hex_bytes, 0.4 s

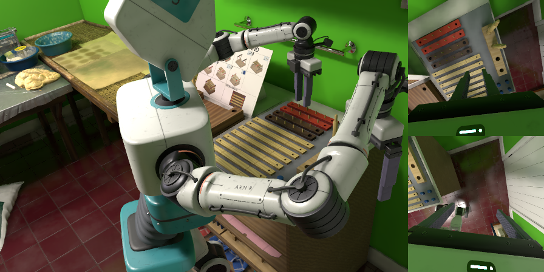R 283 604 670, 0 100 0, 24 0 -97, 128. L 257 707 1200, -1 100 0, 39 1 -92, 37. Base. Camera 923, -7 56 83, 99 13 0

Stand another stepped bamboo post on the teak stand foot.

800800800800800800000A6FBA982E800800800B62800800800
